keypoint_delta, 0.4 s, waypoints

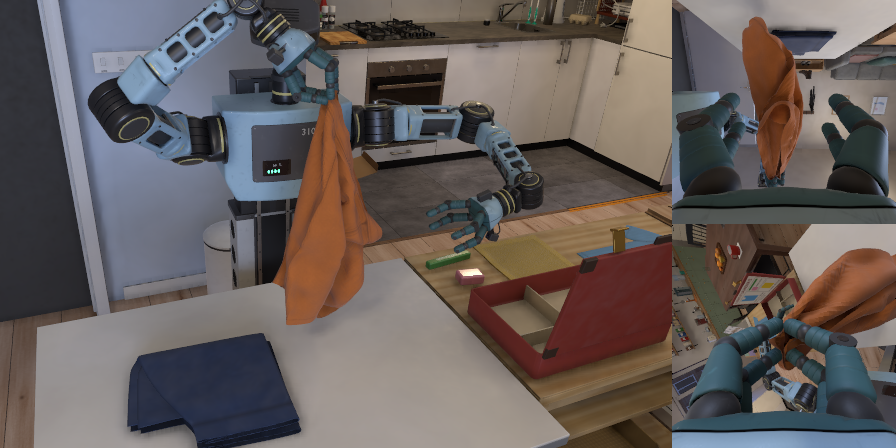R 0 311 1091, 69 71 -13, -70 70 14, 0, tips 19 -8 128, 19 7 127, -19 8 128, -19 -8 128. L 272 632 1175, -88 32 -34, 36 0 -93, 92, tips 19 54 131, 19 -54 131, -19 -54 131, -19 54 131. Base. Camera 1677, 2 47 88, 100 -4 0

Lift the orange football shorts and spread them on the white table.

R491496489503499531503499526t500522487i500469478m500469478r500531477 L499506509497484494494485503t500500500i500500500m500500500r500501500 B500500500
